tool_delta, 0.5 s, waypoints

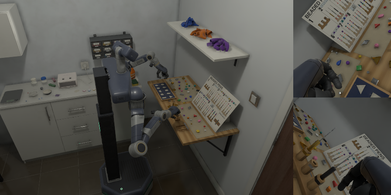R 225 1101 1345, 44 85 29, 44 -49 76, 8, tips 15 30 124, 16 63 126, 6 43 74, -10 40 66, -22 39 59. L 142 998 1740, 0 100 0, -97 0 23, 13, tips 17 -27 107, 17 -67 108, 6 -43 74, -10 -40 66, -21 -39 59. Base. Camera 2062, 0 57 82, 100 0 0

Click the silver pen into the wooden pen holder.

R424468522507534558501t500500500i500500500m500500500r500500500l500500501 L500500500500500500501t500500500i500500500m500500500r500500500l501500501 B500500500
